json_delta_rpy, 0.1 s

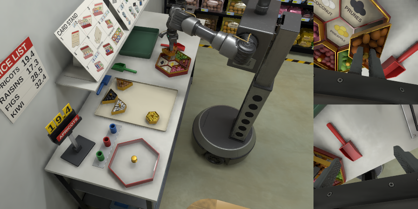R 589 -241 203, 0 0 -100, -17 -98 0, 110. L 556 -12 98, 0 0 -100, 60 -80 -1, 13. Base. Camera 69 1313 1186, 26 -57 -78, -91 -41 -1

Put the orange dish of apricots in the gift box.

{"left": {"position": {"x": -0.3, "y": 0.8, "z": -6.1}, "grip": 0.00}}
